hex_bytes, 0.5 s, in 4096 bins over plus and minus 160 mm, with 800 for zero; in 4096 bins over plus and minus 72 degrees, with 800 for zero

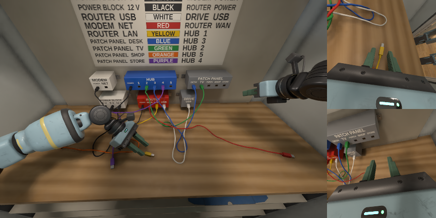R 350 252 398, -8 64 77, 100 1 9, 34. L -83 435 264, 69 69 -22, -27 -3 -96, 34. Base. Head 0 40. Camera 475, 0 64 76, 100 0 0

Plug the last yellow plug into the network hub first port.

800800800800800800B197D182186A8437F47FAB0D800800800800800
